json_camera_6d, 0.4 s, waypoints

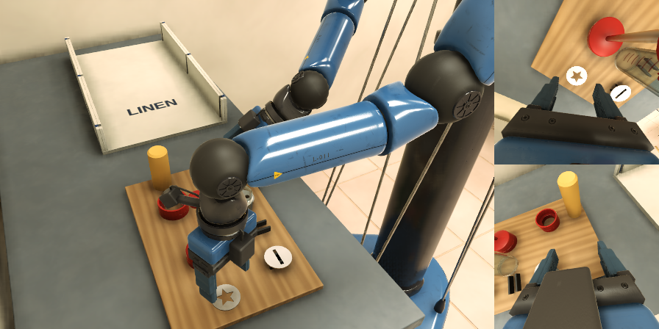R -44 -10 906, -74 60 30, -21 -63 75, 78. L -34 175 675, -1 76 65, 65 -49 58, 66. Base. Camera 642, 1 -76 -65
{"right": {"position": [-0.044, -0.010, 0.906], "rotation": [-0.636, -0.490, -0.596, -0.213, -0.631, 0.746], "gripper": 0.078}, "left": {"position": [-0.034, 0.175, 0.675], "rotation": [-0.763, -0.423, 0.489, 0.646, -0.491, 0.584], "gripper": 0.066}, "base": [0.000, 0.000, 0.000]}

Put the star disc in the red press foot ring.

{"right": {"position": [-0.044, -0.010, 0.906], "rotation": [-0.636, -0.490, -0.596, -0.213, -0.631, 0.746], "gripper": 0.078}, "left": {"position": [-0.034, 0.214, 0.708], "rotation": [-0.767, -0.417, 0.488, 0.642, -0.493, 0.587], "gripper": 0.066}, "base": [0.000, 0.000, 0.000]}
